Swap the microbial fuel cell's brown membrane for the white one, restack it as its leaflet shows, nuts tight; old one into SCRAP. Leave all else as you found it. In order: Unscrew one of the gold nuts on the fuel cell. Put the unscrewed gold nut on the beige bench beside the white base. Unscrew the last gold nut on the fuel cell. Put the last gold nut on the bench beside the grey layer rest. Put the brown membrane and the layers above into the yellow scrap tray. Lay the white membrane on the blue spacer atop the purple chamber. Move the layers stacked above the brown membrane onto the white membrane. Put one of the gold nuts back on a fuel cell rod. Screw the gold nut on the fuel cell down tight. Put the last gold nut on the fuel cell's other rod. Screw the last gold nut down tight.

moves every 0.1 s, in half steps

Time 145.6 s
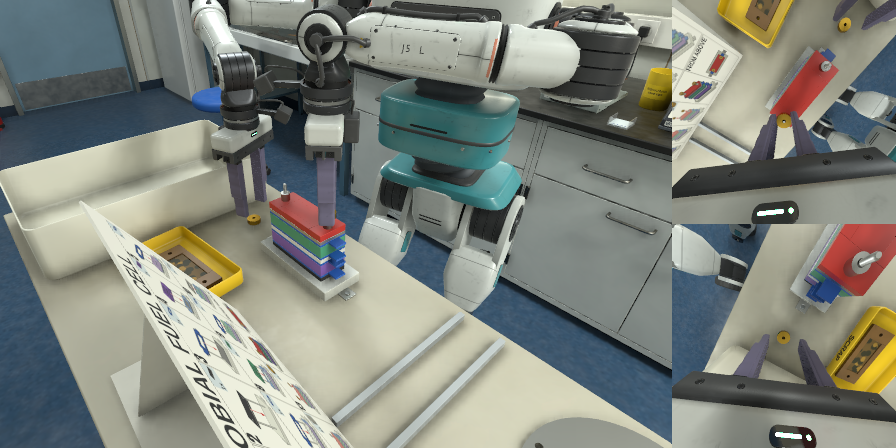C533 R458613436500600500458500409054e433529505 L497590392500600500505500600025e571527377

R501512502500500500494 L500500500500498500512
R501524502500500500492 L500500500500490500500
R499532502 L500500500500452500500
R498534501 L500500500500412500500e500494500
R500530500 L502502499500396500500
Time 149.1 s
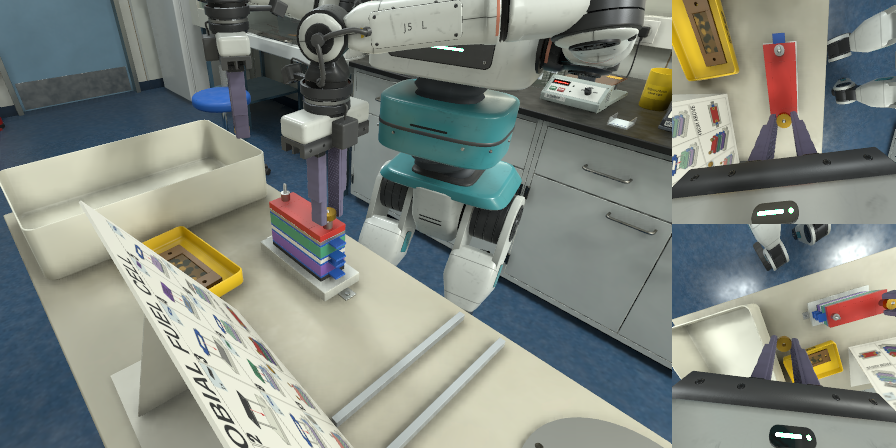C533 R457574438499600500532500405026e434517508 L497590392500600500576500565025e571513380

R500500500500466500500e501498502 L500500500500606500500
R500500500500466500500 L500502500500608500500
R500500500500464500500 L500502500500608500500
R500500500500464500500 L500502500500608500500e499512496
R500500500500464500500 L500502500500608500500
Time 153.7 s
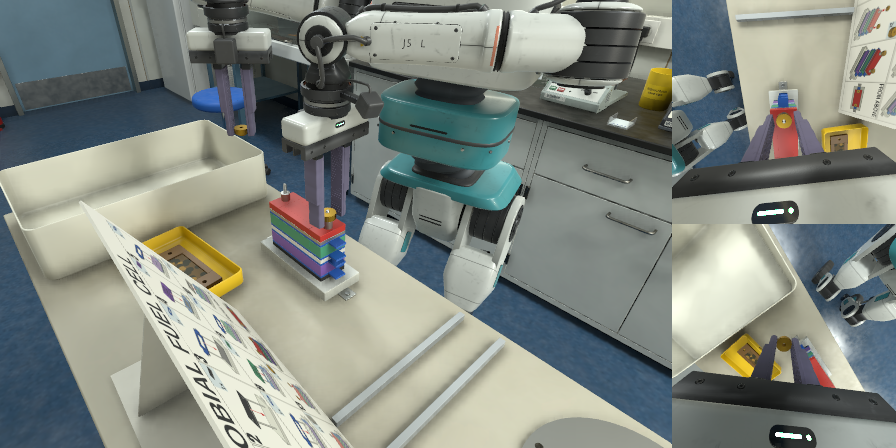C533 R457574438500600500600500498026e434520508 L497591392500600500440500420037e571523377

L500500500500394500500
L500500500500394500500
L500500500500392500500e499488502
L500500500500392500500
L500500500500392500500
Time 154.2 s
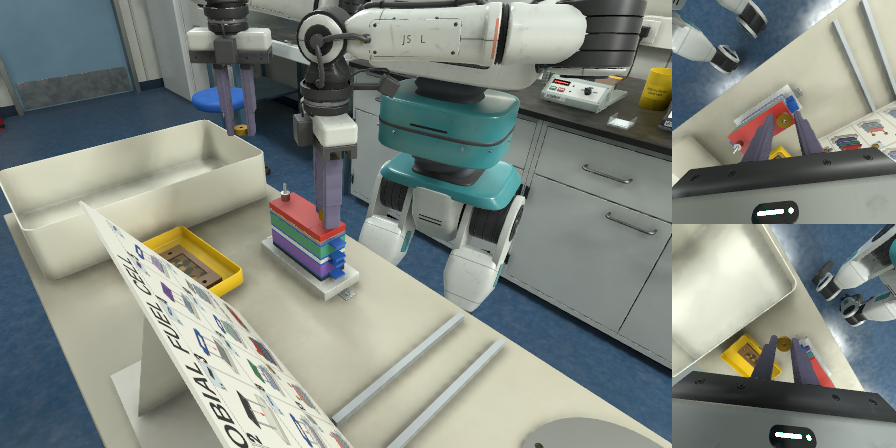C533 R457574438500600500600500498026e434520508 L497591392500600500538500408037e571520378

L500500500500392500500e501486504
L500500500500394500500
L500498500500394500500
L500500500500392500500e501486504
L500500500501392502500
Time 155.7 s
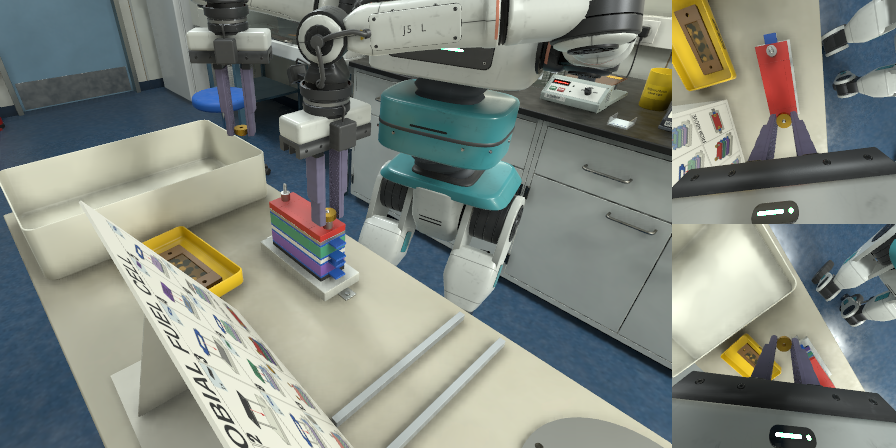C533 R457574437500600500600500498026e434520508 L497591392500600500576500565025e571514380

L500500500500606500500
L500500500502608499500e501512496
L500500500502608499500
L500500500500608500500
L500500500500608500500e501514496
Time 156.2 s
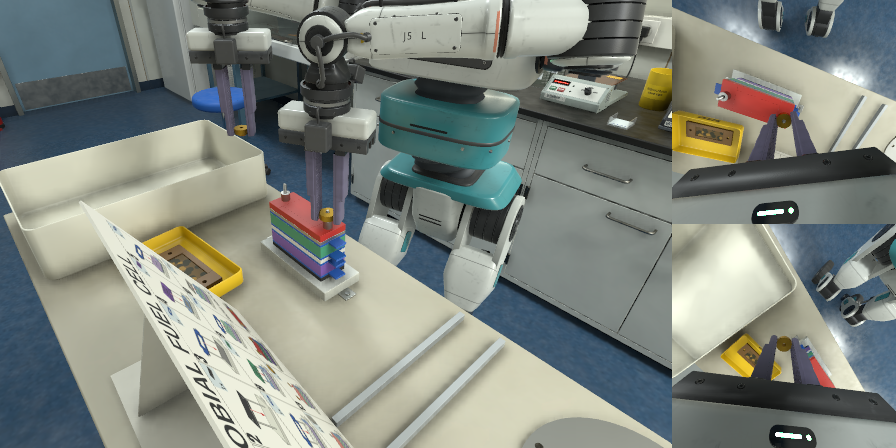C533 R457574437500600500600500498026e434520508 L497591392500600500591500458025e571518378

L500500500500606500500
L500500500500608500500e499508498
L500500500500608500500
L500500500500608500500
L500500500500608500500e498510499
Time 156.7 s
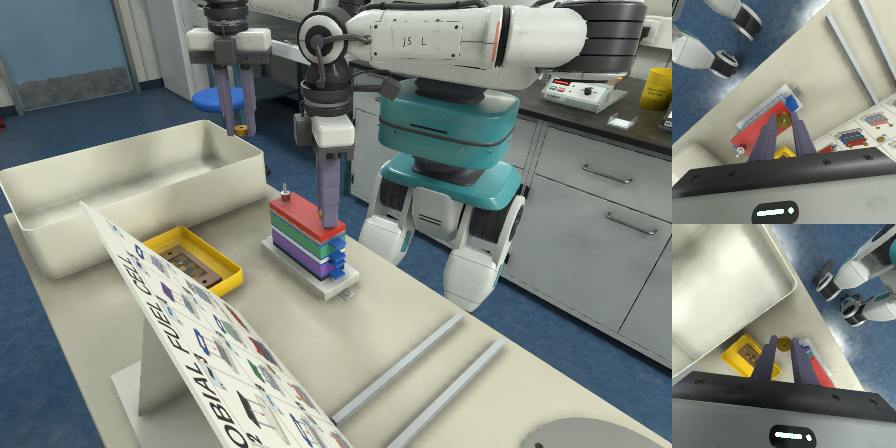C533 R457574438500600500600500498026e434520508 L497591392500600500510500401025e571521378

L500500500500608500500
L500500500500608500500e498508499
L500500500500608500500
L500500500500608500500
L500500500500608500500e498504501
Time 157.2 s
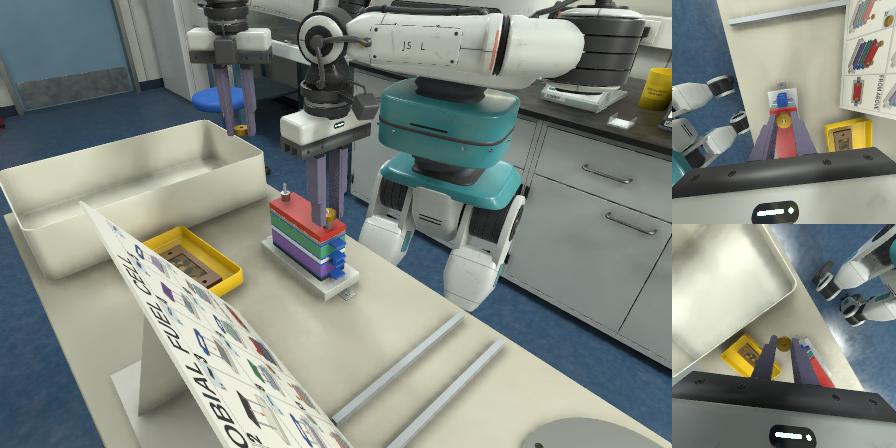C533 R457574438500600500600500498026e434519508 L497591392500600500420500441025e571524377

L500500500500608500500
L500500500500608500500
L500500500500610500500e498502501
L500500500500610500500
L500500500500608500500
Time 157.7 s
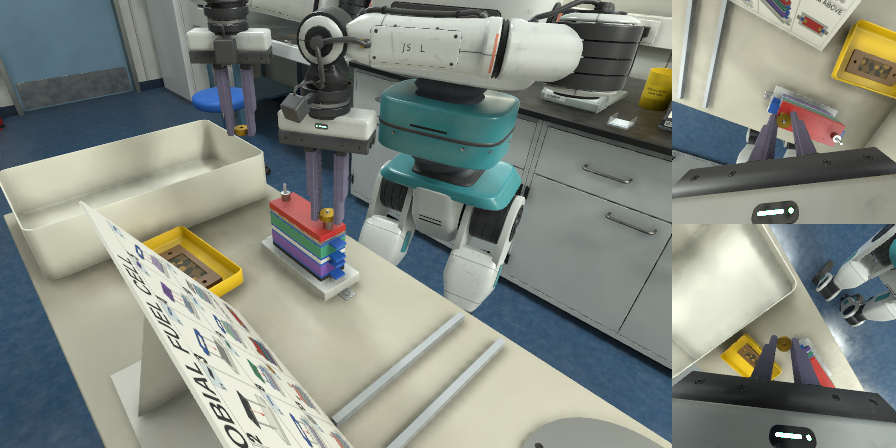C533 R457574438500600500600500498026e434520508 L497591392500600500408500539025e571525377

L500500500500608500500
L500500500500608500500e498502501
L500500500500608500500
L500502500500610500500
L500502500500602500500e500502500
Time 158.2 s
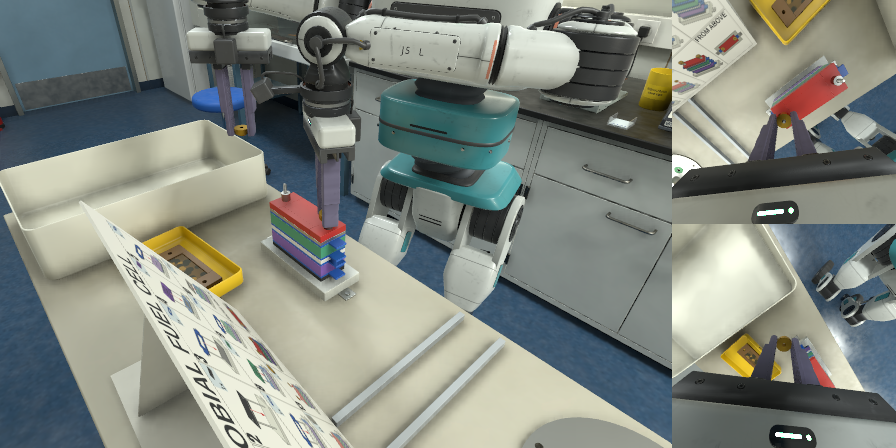C533 R457574438500600500600500498026e434520508 L497591392500600500486500599026e571527377

L500500500500564500500
hold
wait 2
L500500500500500500534
hold
hold
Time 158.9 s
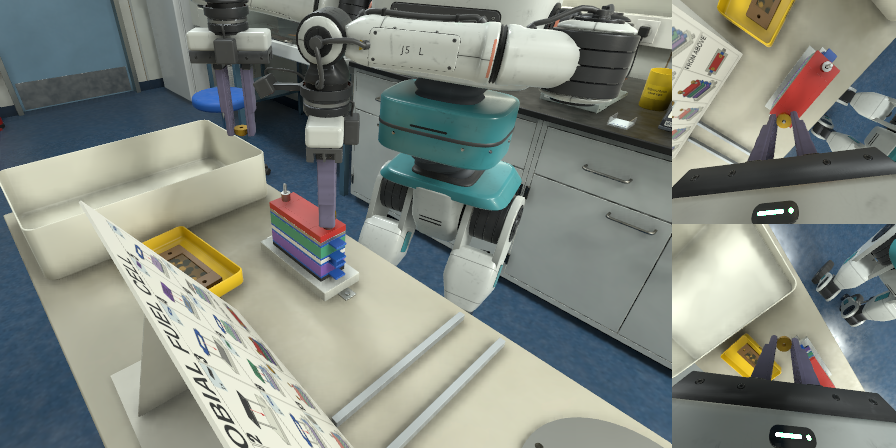C533 R457574438500600500600500498026e434520508 L497591392500600500504500600034e571527377

hold
hold
R502500499 L500498500500498500500
R510502491501498502500 L500484500500490500500
R519506480501496502500 L502464499500480500500
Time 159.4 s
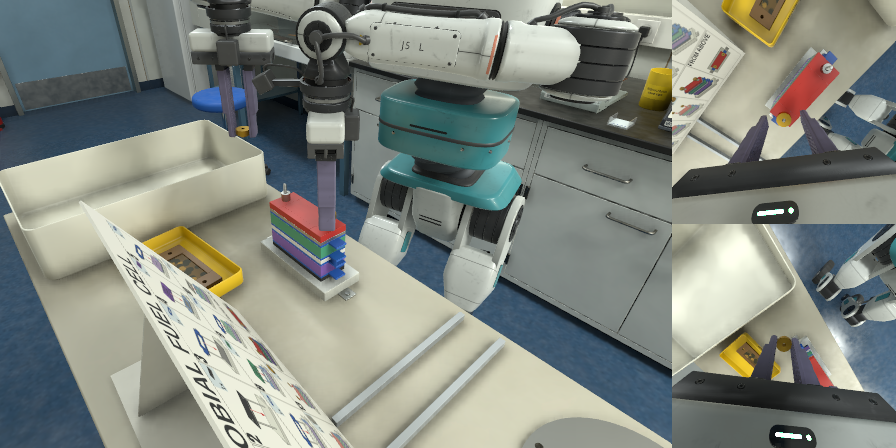C533 R458574436499600500600501499026e434520507 L497589392500600500498500600060e571526377

R529508466500494500500 L508440493500472500500
R540510454499492498500 L520426483500464500507
R552514443500492500500e515488431 L546436467500462500500
R559516434500492500500e520490421 L570454449500462500513
R558516436500492500500e523494424 L582468440500462500500
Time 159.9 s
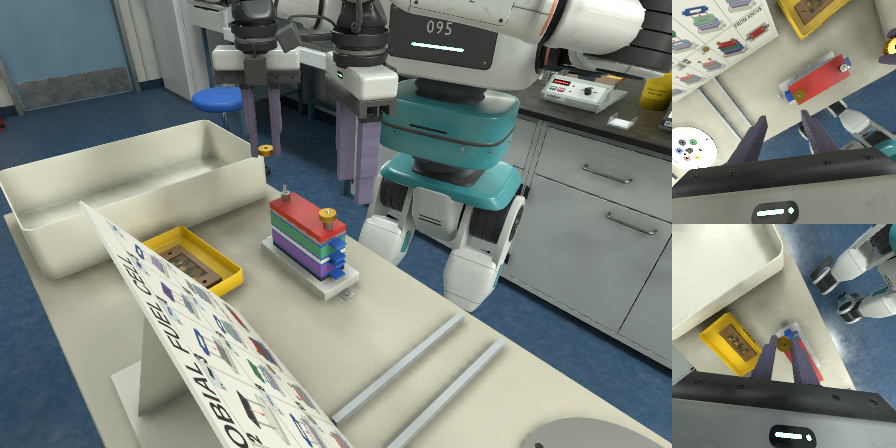C533 R472578421500600501600500507026e437518490 L509573383499600500464500593073e581519373

R550516445498494499500 L581474438500464500515
R535520462498494499500 L577478443501464498500e574490482
R520524477 L568480450501464498500e564488489
R507526489498498501500 L549484462499468498500
R503526497 L533490478499476498500
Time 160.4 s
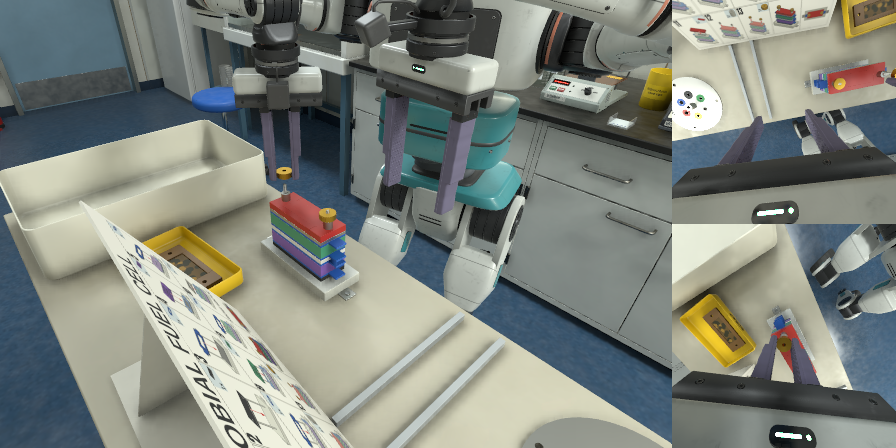C533 R479584414500600500599500510026e441519479 L527567370500600500436500577078e600516369

R500522500 L515496489499488498500
R498520501
L500500500
L500500500500500500500
hold
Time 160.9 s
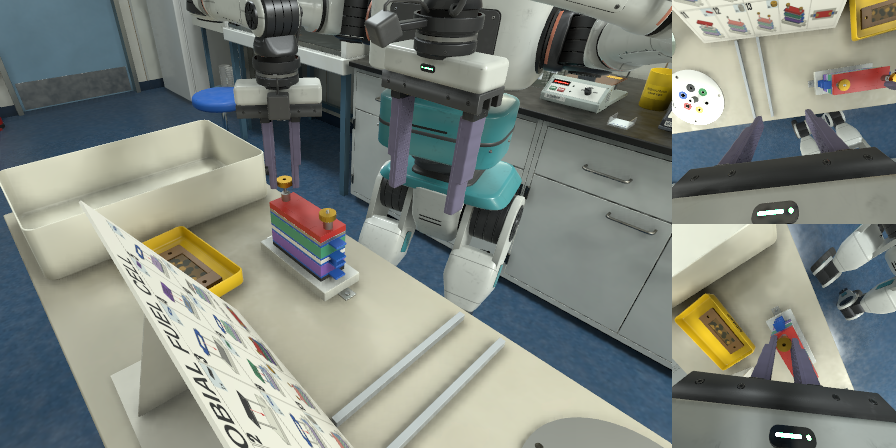C533 R478588414500600500599500510026e441521479 L529567369500600500433500574078e602516368

R500500500
R500502500
R500510500
R500516500502506499500
R500512500502544499500
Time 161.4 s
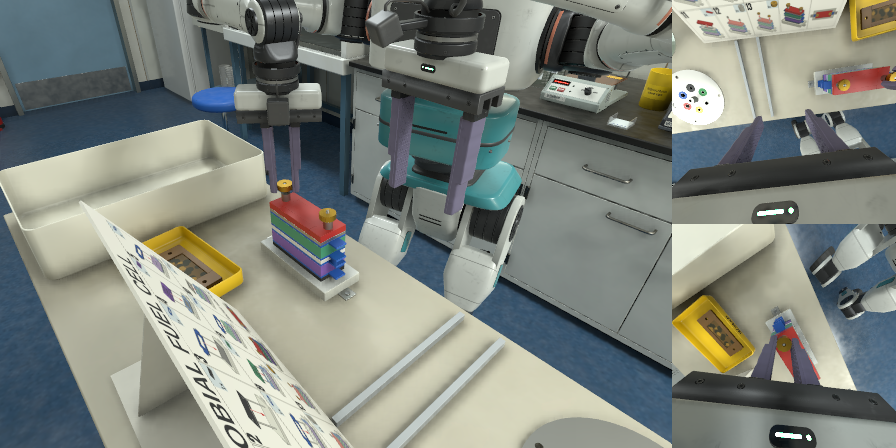C533 R478590414500600500600500504026e441522478 L529567369500600500433500574078e602516368

R500504500500584500500
R501502502500600500500e502486501
R501502502500602500500
R501502502500602500500
R502502501500602500500
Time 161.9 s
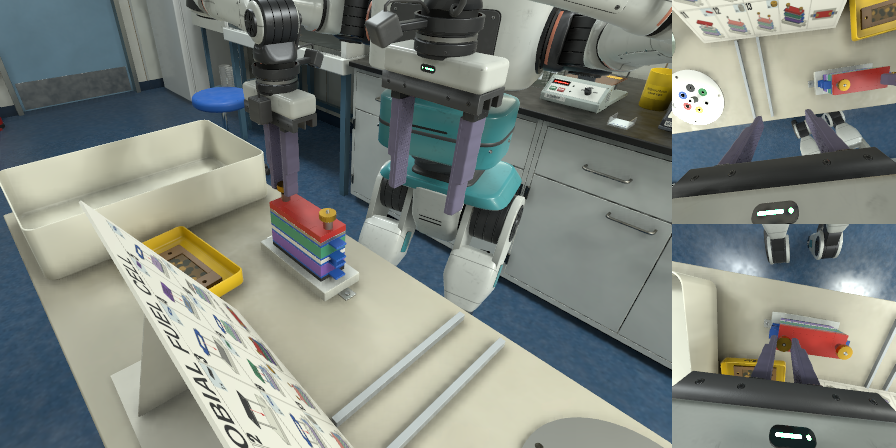C533 R478590414500600500568500427026e441520479 L529567369500600500433500574078e602516368

R502502499500602500500
R502502499500602500500e504486499
R502500499500602500500
R502500499500602500500
R502500499500602500500
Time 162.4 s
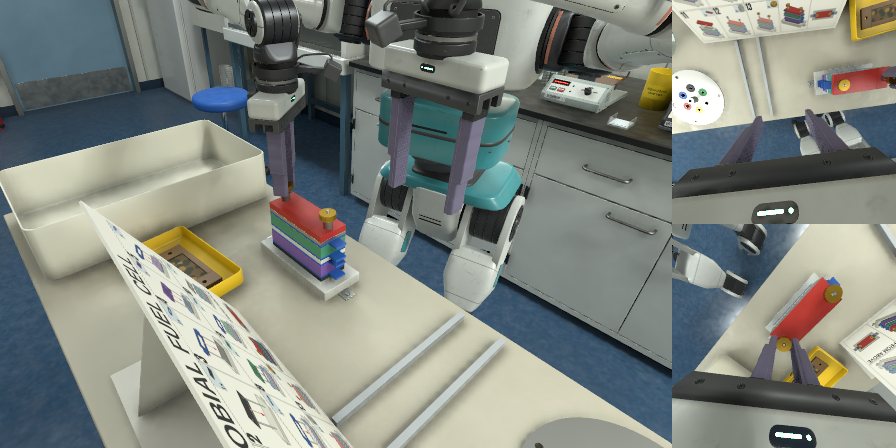C533 R478590414500600500467500406026e441517479 L529567369500600500433500575078e602516368

R502500499500602500500
R502500499500602500500e506484498
R502500499500602500500
R502500499500602500500
R502500499500602500500
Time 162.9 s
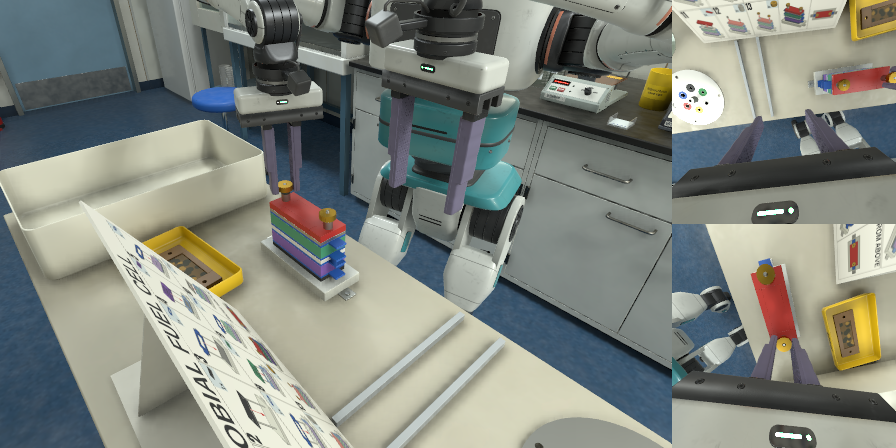C533 R478590414500600500403500476026e442514479 L529567369500600500433500574078e602516368

R501500498500602500500e506484498
R501500498500602500500
R499500498500604500500
R499500498500604500500
R499500498500602500500e508482498
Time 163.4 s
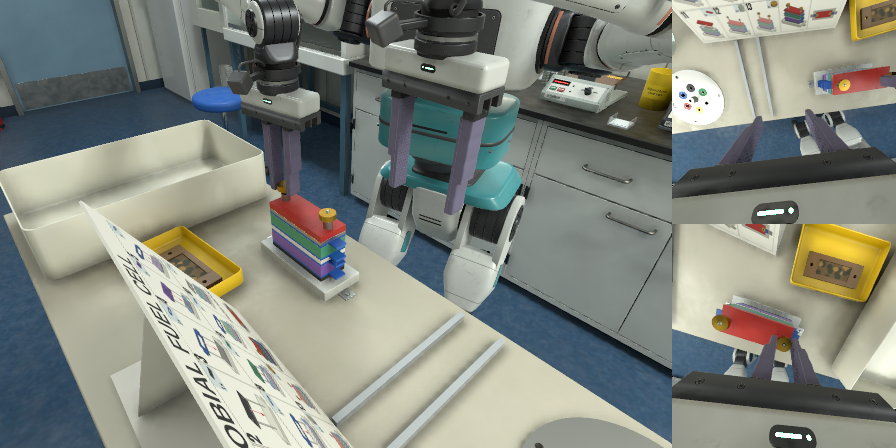C533 R478590414500600500427500568026e443510479 L529567369500600500433500574078e602516368

R499500498500602500500
R499500498500602500500
R500500500500602500500
R500500500500602500500
R500500500500602500500e512476498
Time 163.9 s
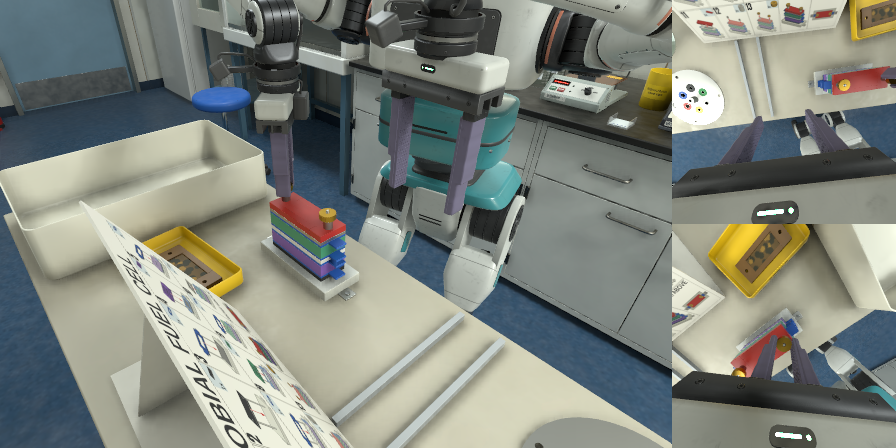C533 R478590414500600500516500599026e445506479 L529567369500600500433500574078e602516368

R500500500500602500500
R500500500500596500500
R500500500500558500500
R500500500500520500500
hold
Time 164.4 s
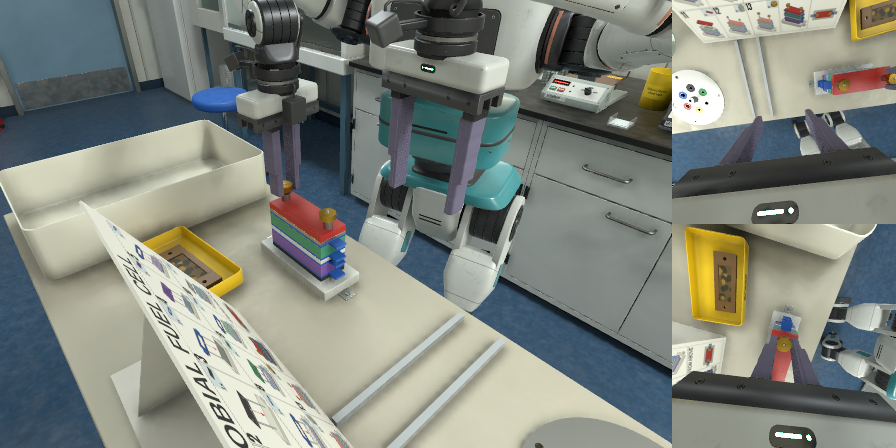C533 R478590414500600500567500575026e447502479 L529567369500600500433500574078e602516368

hold
R500500500500498500511
R500500500500490500500
R500500500500452500500
R500500500500414500500
R500500500500398500500
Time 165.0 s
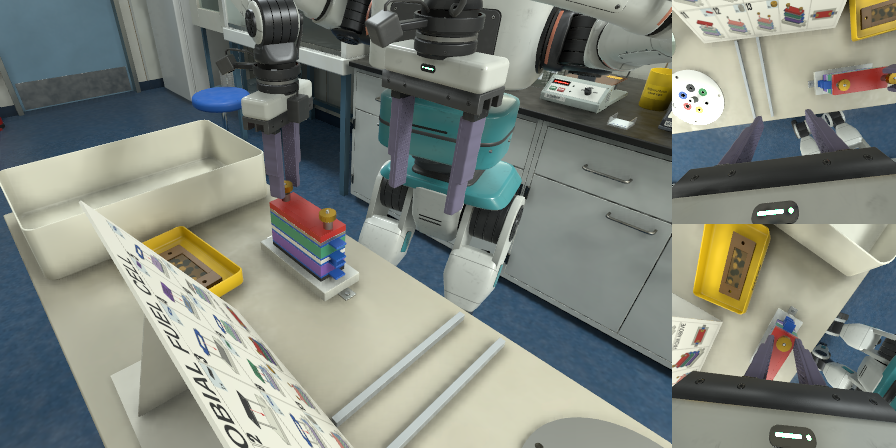C533 R479590414500600500536500593037e446504479 L529567369500600500433500575078e602516368

R498500501500394500500
R500500500500394500500e496512499
R500500500500396500500
R500500500500396500500
R500500500500394500500
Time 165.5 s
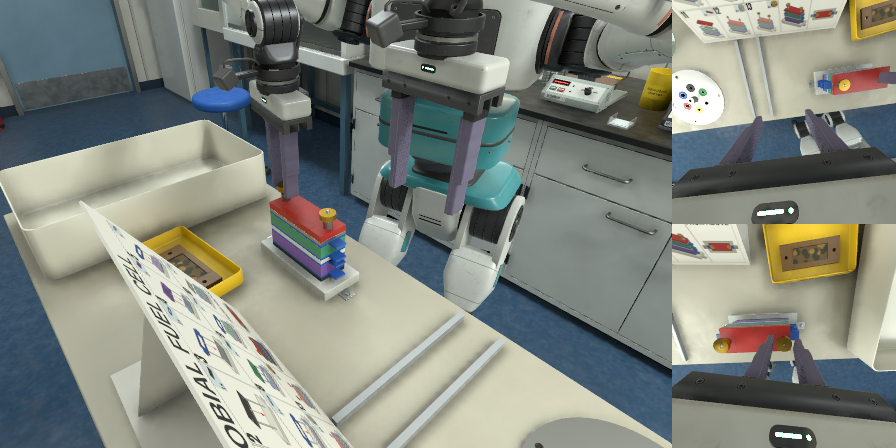C533 R478590414500600500440500580037e444509479 L529567369500600500433500574078e602516368

R500500500500394500500
R500500500500394500500
R500500500500394500500e496510501
R500500500500396500500
R500500500500396500500
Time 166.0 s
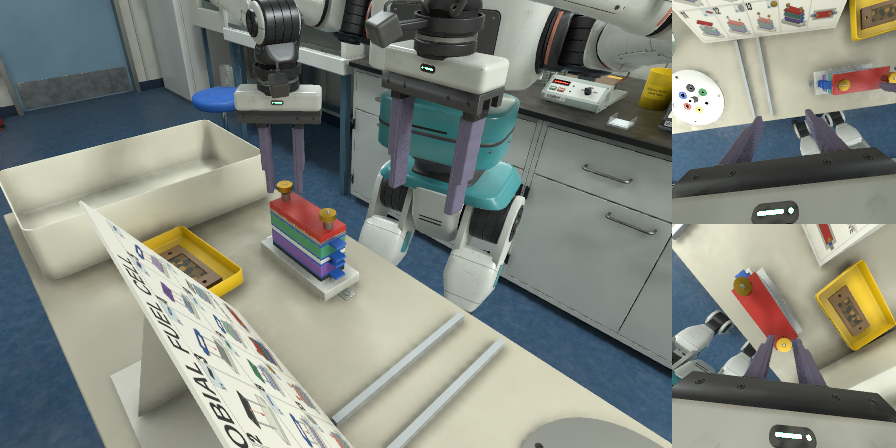C533 R478590414500600500400500491037e443513479 L529567369500600500433500574078e602516368

R500500500500394500500
R500500500499394498500e496508501
R500500500499394498500
R500500500500394500500
R500500500500396500500
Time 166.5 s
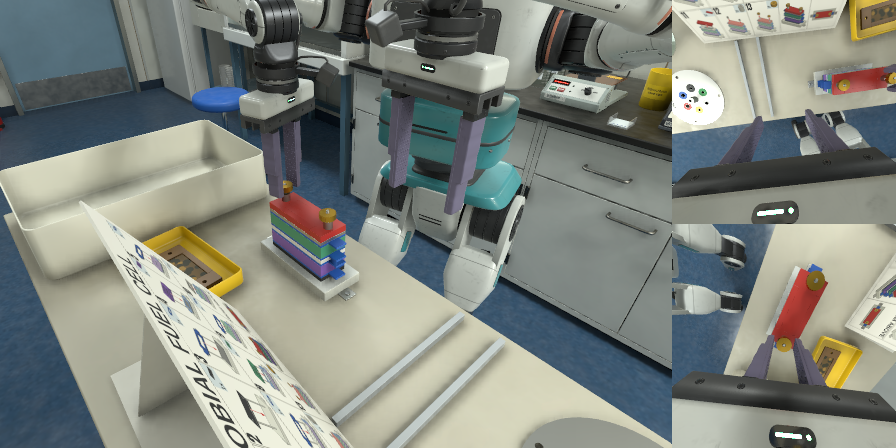C533 R478590414500600500456500410037e441517479 L529567369500600500433500575078e602516368

R500500500500396500500
R500500500500394500500e499506498
R500500500500394500500
R500500500500394500500
R500500500501394502500
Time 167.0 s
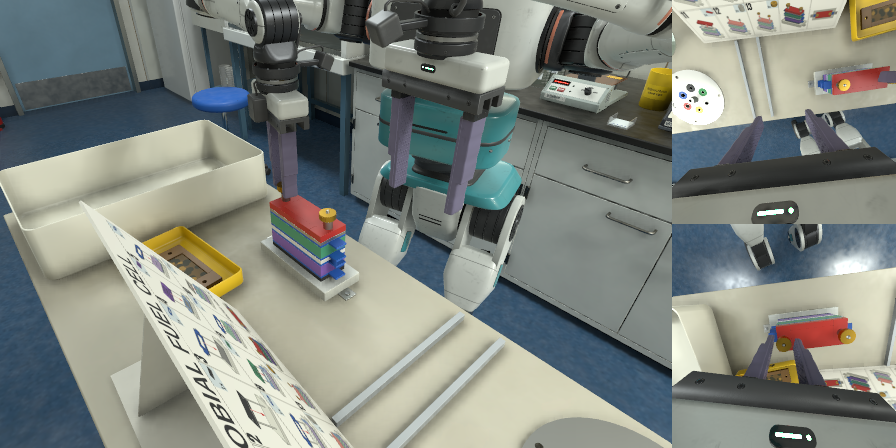C533 R478590414500600500554500416037e441520479 L529567369500600500433500574078e602516368

R500500500500396500500
R501500502502396499500e501502498
R500500500500394500500
R501500498500394500500
R500500500500402500476
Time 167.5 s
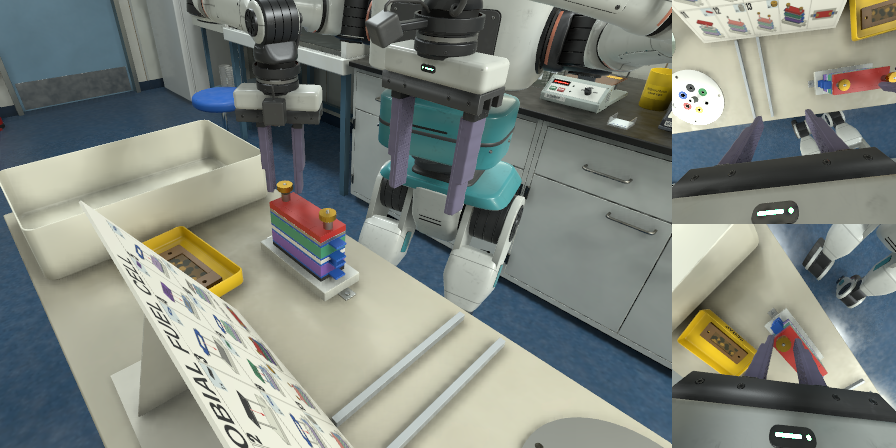C533 R479590414500600500600500501037e441522478 L529567369500600500433500574078e602516368

R498500501500442500500
R500500500500490500500
R500500500500544500500
R500500500501588502500e502490499
R500500500501606502500
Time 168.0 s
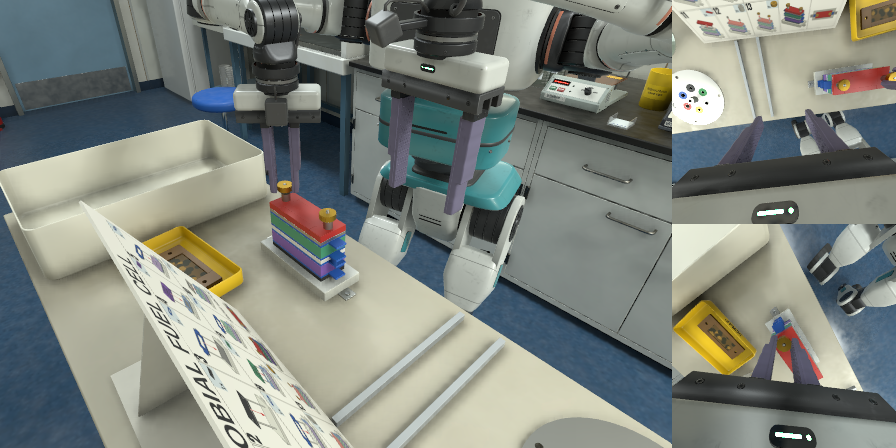C533 R478590414500600500600500492025e441522478 L529567369500600500433500574078e602516368

R500500500500608500500
R500500500500608500500e502486501
R500500500500608500500
R500500500501608502500
R500500500501606502500
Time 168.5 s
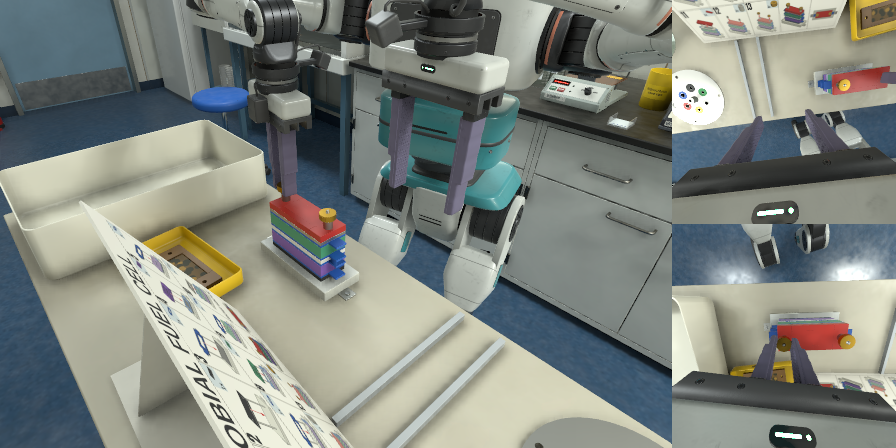C533 R478590414500600500544500410025e441519479 L529567369500600500433500574078e602516368

R500500500500606500500e502486501
R500500500500608500500
R500500500501608502500
R500500500501608502500
R500500500500608500500e504484501
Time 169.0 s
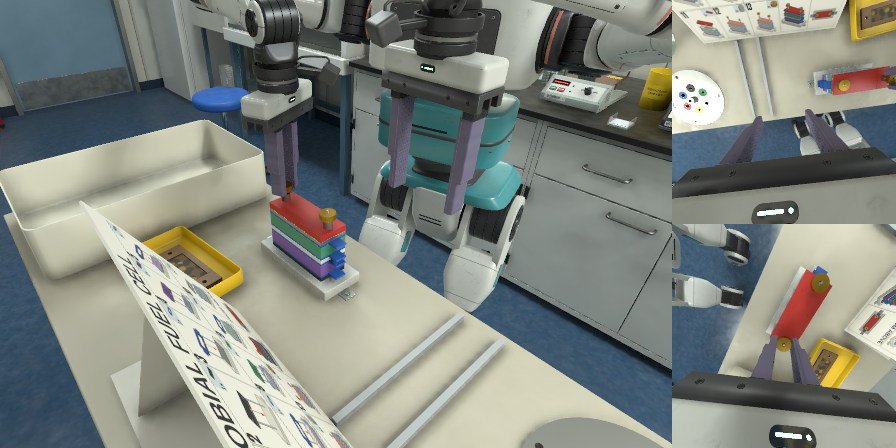C533 R478590414500600500445500417025e442516479 L529567369500600500433500575078e602516368

R500500500500608500500
R500500500500608500500
R500500500500608500500
R500500500500606500500
R500500500501606502500e506484498
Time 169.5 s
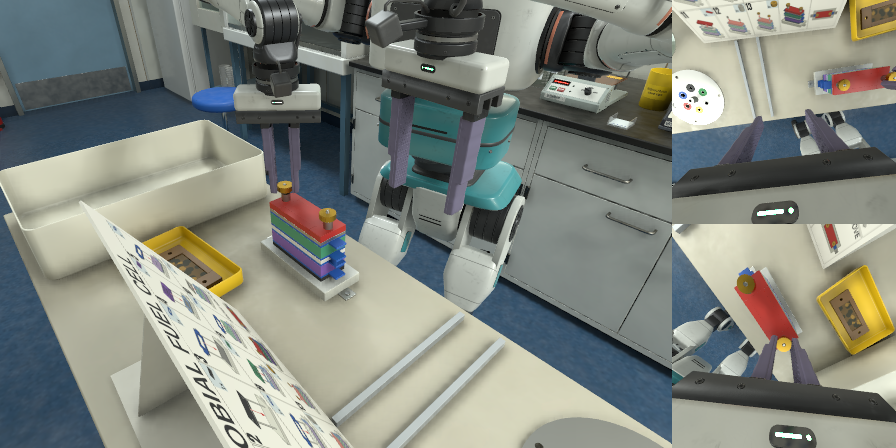C533 R478590414500600500400500505025e442513479 L529567369500600500433500574078e602516368

R500500500501608502500
R500500500501608502500
R500500500501608502500e508480500
R500500500501608502500
R500500500501608502500
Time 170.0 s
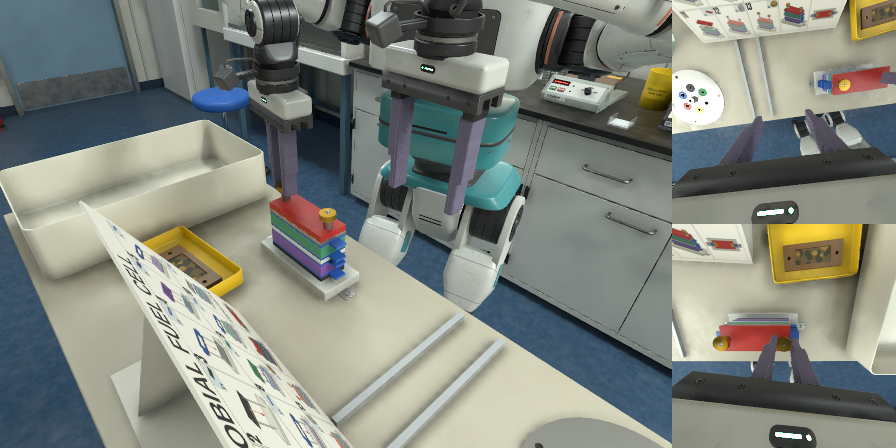C533 R478590414500600500454500589025e444508479 L529567369500600500433500574078e602516368

R500500500501606502500e510478497
R500500500500606500500
R500500500500608500500
R500500500502608499500
R500500500500600500500e513478496
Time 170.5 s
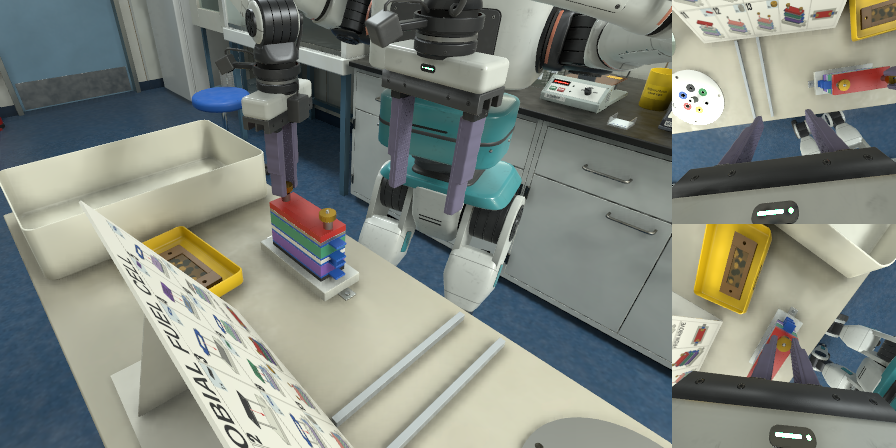C533 R478590414500600500553500585025e446504479 L529567369500600500433500575078e602516368

R500500500500562500500
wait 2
R500500500500500500500
hold
R500500500500500500512
hold
R500500500500490500500
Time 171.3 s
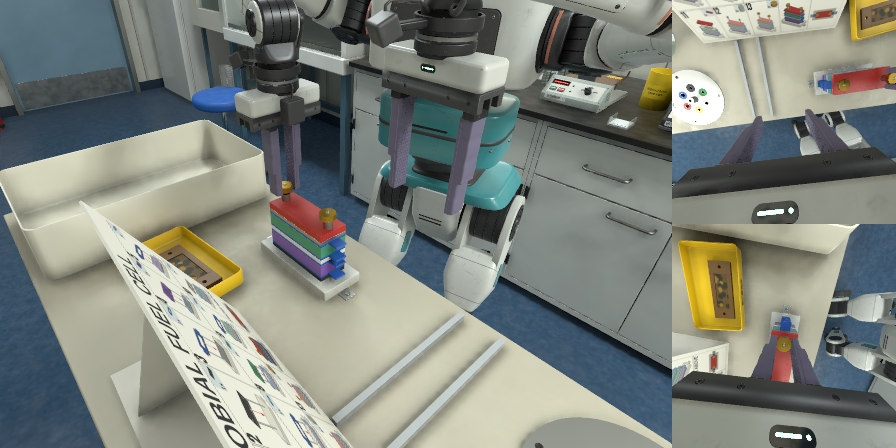C533 R478590414500600500574500567025e447501479 L529567369500600500433500574078e602516368

R500500500500452500500
R500500500500412500500
R500500500500396500500
R500500500500394500500
R500500500500392500500
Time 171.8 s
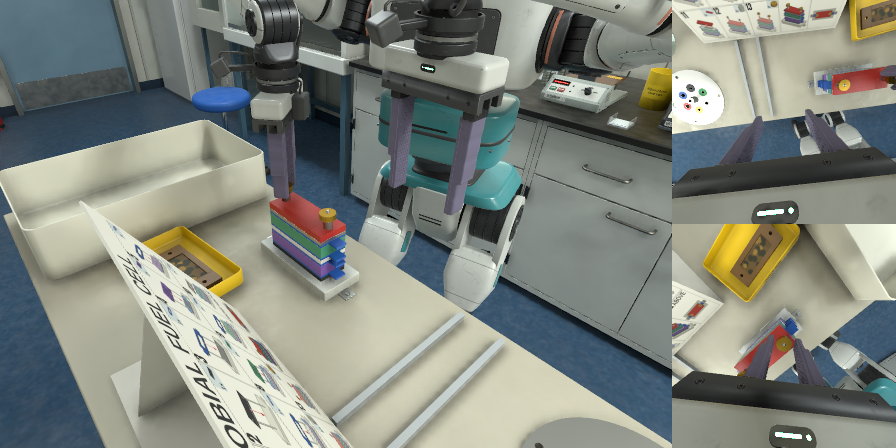C533 R478590414500600500506500600037e445506479 L529567369500600500433500574078e602516368

R500502500500392500500e496514499
R500502500500392500500
R500500500500392500500
R500500500500394500500
R500500500500394500500
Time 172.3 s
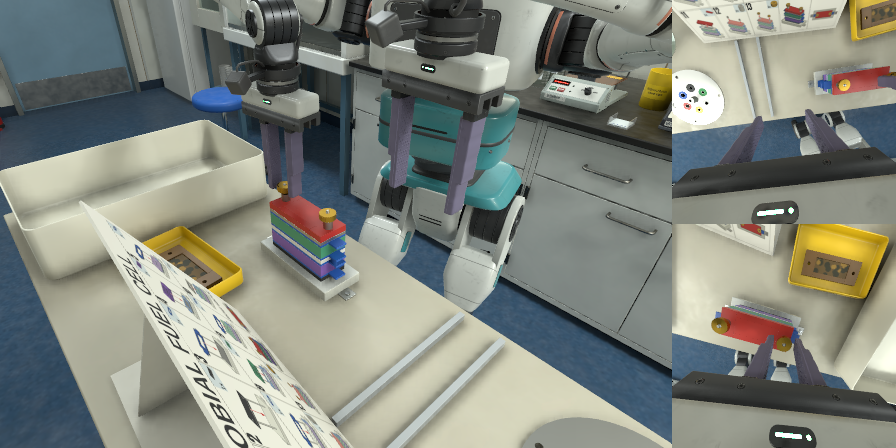C533 R478590414500600500417500556037e443511479 L529567369500600500433500574078e602516368

R499500498500392500500e496510499
R500500500500392500500
R500500500500392500500
R500502500500392500500
R500500500500394500500
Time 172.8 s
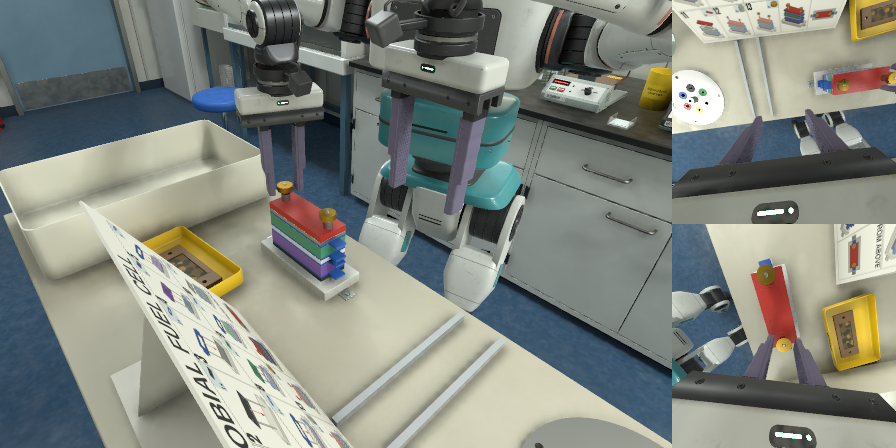C533 R478590414500600500410500456037e442515479 L529567369500600500433500575078e602516368

R500500500500394500500e498508501
R500500500502392499500
R500498500502392499500
R500500500500394500500
R501502502500394500500e498506501
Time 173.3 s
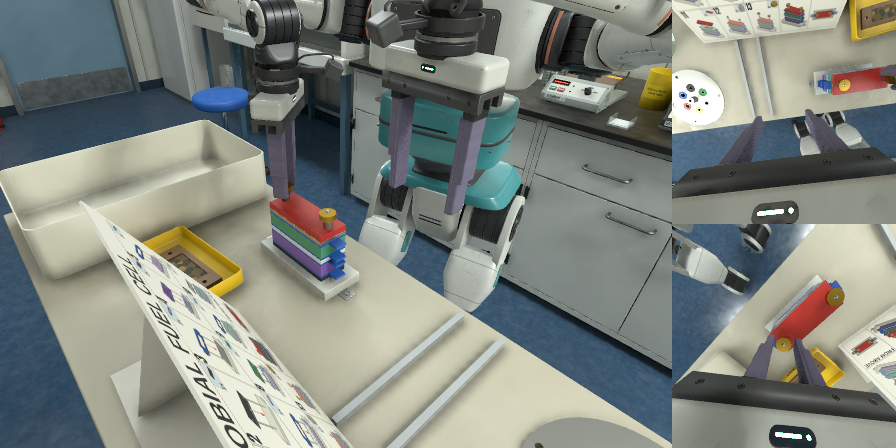C533 R478590414500600500491500400037e441518479 L529567369500600500433500574078e602516368

R500500500500392500500
R500500500500392500500
R500500500502392499500
R500500500502392499500
R500500500500394500500e500502500
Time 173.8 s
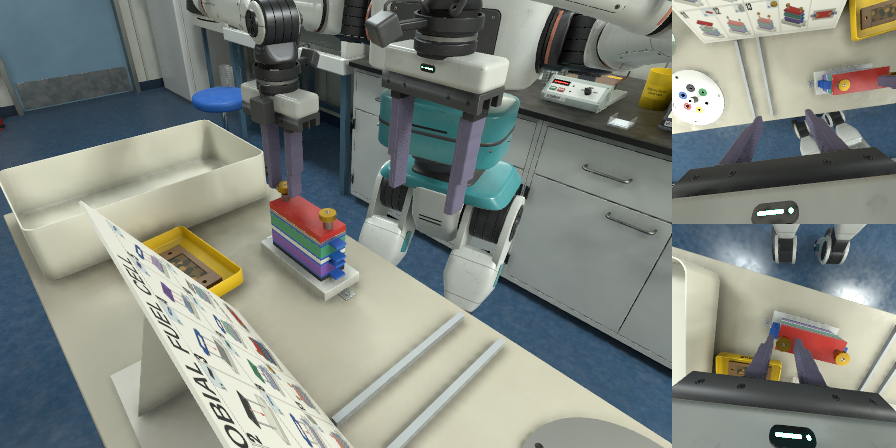C533 R478590414500600501582500442037e441521478 L529567369500600500433500575078e602516368

R500500500500394500500
R500500500500392500500
R500500500500400500476
R500500500500440500500
R500500500500490500500
